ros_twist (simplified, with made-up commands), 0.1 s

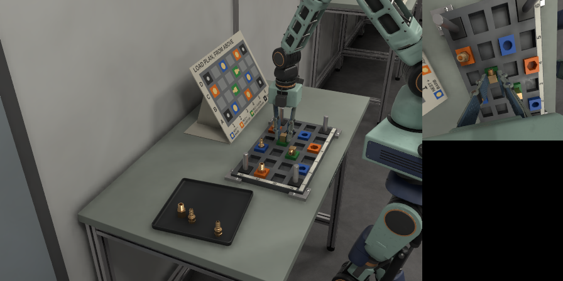R 409 93 55, -1 -1 -100, -96 -28 1, 26. Base. Camera -336 1234 871, 59 -62 -53, -74 -67 -4

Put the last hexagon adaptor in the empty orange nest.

twist: {linear: {x: 0.000, y: 0.000, z: 0.058}, angular: {x: 0.00, y: 0.00, z: 0.00}}
gripper: {position: 0.034}
cmd_vel: {linear: {x: 0.000, y: 0.000}, angular: {z: 0.00}}
